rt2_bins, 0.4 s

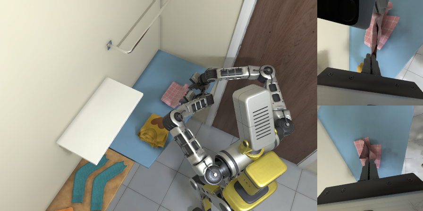R 567 -55 126, 42 25 -87, -80 -36 -49, 2. L 517 46 116, 64 31 -71, -65 -29 -71, 2. Base. Camera -145 624 1554, 43 -27 -86, -53 -85 0

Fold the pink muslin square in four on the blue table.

0 132 130 165 141 106 129 255 133 131 166 132 124 130 255 128 128 128
